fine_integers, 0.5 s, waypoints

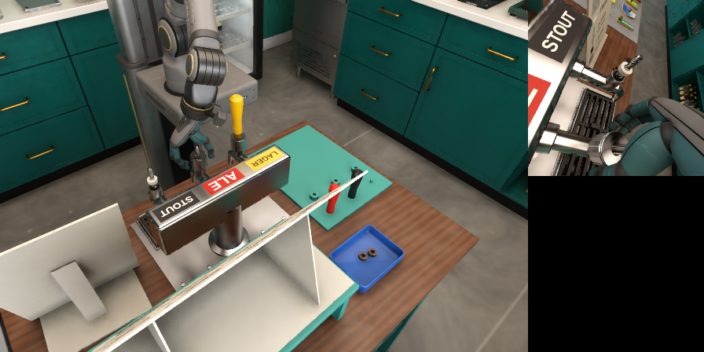R 419 -185 203, 15 28 -95, -43 -84 -32, 46, tips 13 10 105, 20 69 106, 5 69 106. Base. Camera 968 -458 747, -54 46 -71, 63 77 2
41885,-18495,20251,-27461,6659,-1079,4627,1296,1010,10457,1987,6894,10565,522,6899,10569,0,0,0

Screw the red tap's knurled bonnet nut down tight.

42097,-18404,20247,-26101,-11350,1742,4577,1274,1023,10458,2030,6860,10568,523,6904,10568,8,-2,0
